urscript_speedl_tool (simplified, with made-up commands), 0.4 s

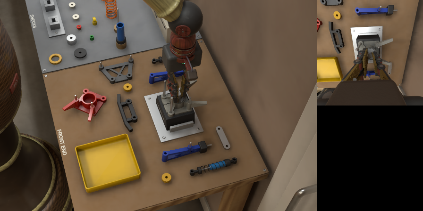R 81 1084 816, 0 100 -1, 95 0 30, 14. Camera 1191, 2 82 58, 100 -2 0

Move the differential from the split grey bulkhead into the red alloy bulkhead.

speedl(in_tool([-0.001, 0.000, -0.022, 0.00, 0.00, 0.00]), a=5)
rq_move(240)
